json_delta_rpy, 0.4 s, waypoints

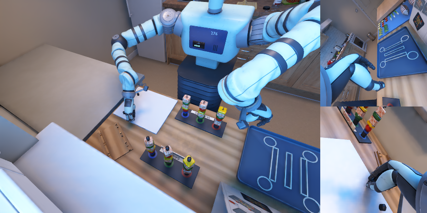R 573 -187 24, 0 0 -100, 94 33 0, 5, tips 13 30 104, 18 47 105, 3 49 105. L 496 295 200, -4 -2 -100, 55 -84 0, 27, tips 13 -12 105, 13 -67 105, 5 -37 62. Base. Camera 857 199 634, -52 -38 -77, -51 86 -8

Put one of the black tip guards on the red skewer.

{"right": {"position": {"x": -1.4, "y": 3.7, "z": 21.1}, "grip": 0.00, "thumb": {"thumb_x": -0.1, "thumb_y": 6.0, "thumb_z": -1.5}, "index": {"index_x": -0.1, "index_y": -4.4, "index_z": -0.7}, "middle": {"middle_x": 0.8, "middle_y": -5.1, "middle_z": -2.1}}, "left": {"position": {"x": -0.1, "y": 0.0, "z": 0.0}, "thumb": {"thumb_x": 0.1, "thumb_y": 0.4, "thumb_z": 0.0}, "index": {"index_x": 0.0, "index_y": -0.1, "index_z": 0.0}, "middle": {"middle_x": 0.0, "middle_y": 0.0, "middle_z": -0.2}}, "base": {"forward": 0.1, "left": 0.0, "turn_left": 0.0}}
